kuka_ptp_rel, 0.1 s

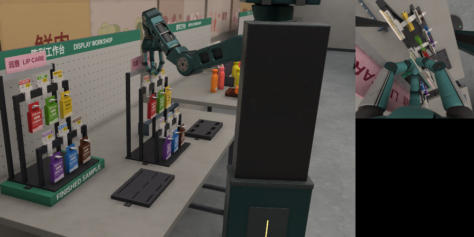R joints -49 61 72 -26 -102 -155, 492 398 372, -2 -7 -100, -98 -17 3, 0, tips 0 -7 152, 9 5 153, -6 4 152. Torso joints 803. Base. Camera -1119 249 700, 95 2 -32, 3 -100 3

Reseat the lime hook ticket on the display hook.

PTP_REL {A1 -0.02, A2 0.04, A3 -0.15, A4 -0.01, A5 0.08, A6 0.05}
GRIP(0.0)
